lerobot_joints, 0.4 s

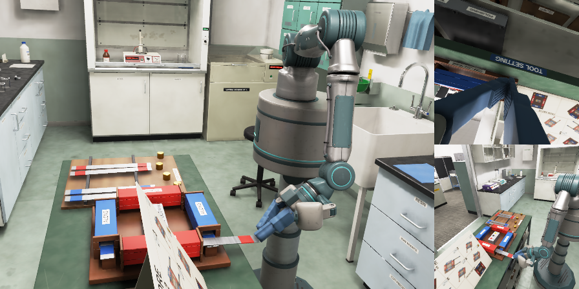R joints -98 70 92 90 -49 -22, 131 620 939, 72 30 -63, -38 92 0, 0. Torso joints 415. Base. Camera 172 1477 1492, 9 -93 -35, -99 -12 6
{"j1.pos": -98.1, "j2.pos": 70.3, "j3.pos": 91.9, "j4.pos": 90.3, "j5.pos": -49.0, "j6.pos": -22.5, "grip.pos": 0, "t1.pos": 414.9, "forward.pos": 0.0, "left.pos": 0.0, "turn_left.pos": 0.0}

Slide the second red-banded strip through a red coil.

{"j1.pos": -91.1, "j2.pos": 66.6, "j3.pos": 90.5, "j4.pos": 97.8, "j5.pos": -37.2, "j6.pos": -36.6, "grip.pos": 0, "t1.pos": 414.9, "forward.pos": 0.0, "left.pos": 0.0, "turn_left.pos": 0.0}
